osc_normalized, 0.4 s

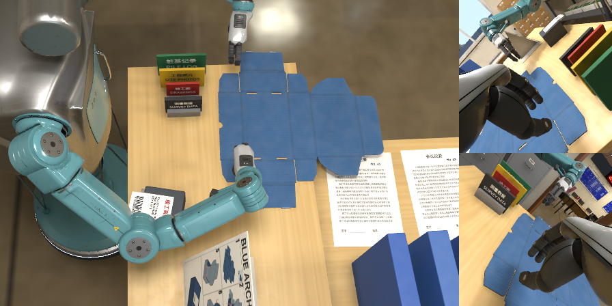R 515 -142 112, 0 21 -98, 4 98 21, 28, tips 15 26 124, 21 68 125, 4 68 125. L 503 212 113, -1 -21 -98, 4 98 -21, 28, tips 15 -26 124, 21 -68 125, 4 -68 125. Base. Camera 400 -711 1453, 6 41 -91, 100 -1 6

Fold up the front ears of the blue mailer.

[0.000, 0.000, -0.117, 0.002, -0.014, -0.002, 0.42, 0.000, 0.000, 0.000, 0.000, 0.000, 0.000, 0.000, 0.000, 0.000, -0.001, 0.000, -0.120, 0.000, 0.000, 0.000, 0.42, 0.000, 0.000, 0.000, 0.000, 0.000, 0.000, 0.000, 0.000, 0.000, 0.000, 0.000, 0.000]
